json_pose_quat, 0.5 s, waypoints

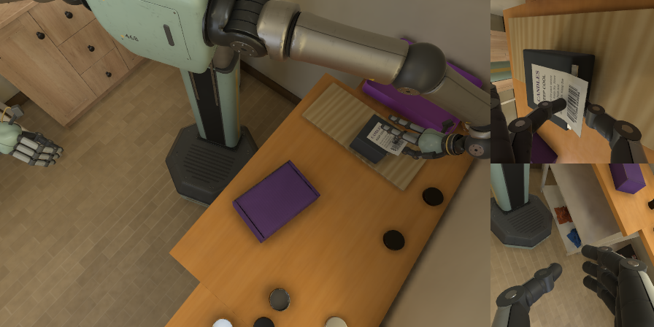R 428 -239 186, -17 64 -75, 57 69 45, 25, tips 0 -22 145, 23 21 147, 0 21 147, -23 21 146. L 2 734 98, -20 -54 -82, 28 77 -57, 13, tips 0 16 145, 23 -97 134, 0 -15 146, -23 -100 132. Base. Camera 554 397 957, -34 -12 -93, -35 94 0
{"right": {"position": [0.428, -0.239, 0.186], "rotation": [0.181, -0.253, -0.901, -0.303], "gripper": 0.025, "thumb": [0.000, -0.022, 0.145], "index": [0.023, 0.021, 0.147], "middle": [0.000, 0.021, 0.147], "ring": [-0.023, 0.021, 0.146]}, "left": {"position": [0.002, 0.734, 0.098], "rotation": [0.055, -0.165, -0.940, 0.295], "gripper": 0.013, "thumb": [0.000, 0.016, 0.145], "index": [0.023, -0.097, 0.134], "middle": [0.000, -0.015, 0.146], "ring": [-0.023, -0.100, 0.132]}, "base": [0.000, 0.000, 0.000]}

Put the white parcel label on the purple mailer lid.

{"right": {"gripper": 0.026, "index": [0.023, 0.021, 0.146], "middle": [0.000, 0.021, 0.146]}, "left": {"position": [0.004, 0.738, 0.102], "rotation": [0.056, -0.164, -0.939, 0.296], "gripper": 0.000, "thumb": [0.000, 0.007, 0.145], "index": [0.023, -0.102, 0.129], "middle": [0.000, -0.007, 0.146], "ring": [-0.023, -0.103, 0.129]}}
